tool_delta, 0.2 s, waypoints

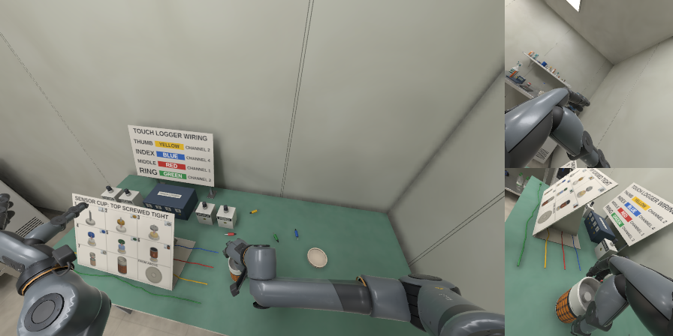R -53 676 273, 1 100 1, -65 0 76, 79, tips 16 -1 124, 28 94 125, 6 95 125, -13 40 66. L -433 308 240, -25 3 97, 90 38 22, 96, tips 17 13 122, 29 -106 123, 6 -107 125, -18 -107 121. Base. Camera 778, 0 65 76, 100 0 0

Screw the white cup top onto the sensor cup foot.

R499501499499501461500t500500500i500500500m500500500r500500500 L499500500500500500500 B500500500
